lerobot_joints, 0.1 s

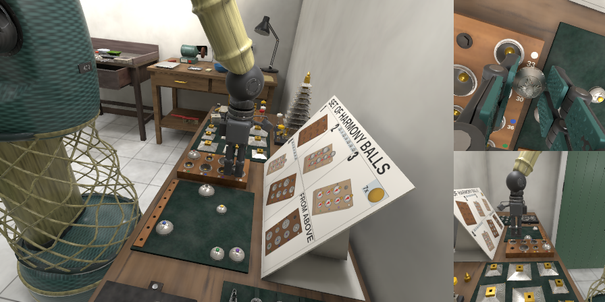R joints 135 8 11 109 -29 -30 31, 705 -180 73, 0 -1 -100, -6 -100 1, 32. Torso joints 578. Camera 705 -695 429, -4 85 -52, 99 10 8
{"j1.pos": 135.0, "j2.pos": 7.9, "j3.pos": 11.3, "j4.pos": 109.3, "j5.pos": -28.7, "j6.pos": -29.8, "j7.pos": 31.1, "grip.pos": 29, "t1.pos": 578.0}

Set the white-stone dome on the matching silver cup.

{"j1.pos": 133.5, "j2.pos": 6.3, "j3.pos": 12.7, "j4.pos": 107.1, "j5.pos": -27.6, "j6.pos": -30.2, "j7.pos": 31.8, "grip.pos": 24, "t1.pos": 578.0}
